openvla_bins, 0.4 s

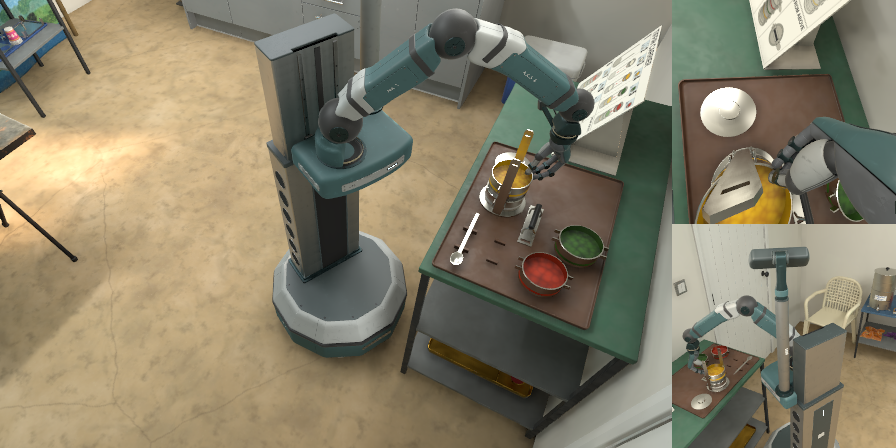R 545 -144 1256, -54 57 62, 83 26 49, 2, tips 16 37 125, 21 53 125, 4 54 125. Base. Camera 1841, -4 -61 -79

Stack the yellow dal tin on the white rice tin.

129 131 133 128 128 128 0 128 128 128 128 128 128 128 128 128 128 128 128
